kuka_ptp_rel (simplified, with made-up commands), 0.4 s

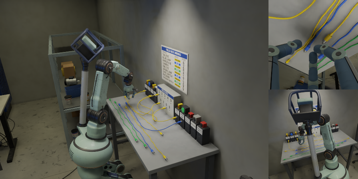R joints -30 0 113 4 46 -148, 353 244 103, 8 22 -97, -99 9 -7, 20, tips 0 -34 147, 9 5 147, -9 5 147. Torso joints 149. Base. Camera -449 -1506 937, 41 84 -37, 88 -46 -7

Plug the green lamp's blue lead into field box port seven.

PTP_REL {A1 -6.72, A2 7.44, A3 -3.10, A4 -0.58, A5 -3.05, A6 -2.98}
GRIP(20.4)
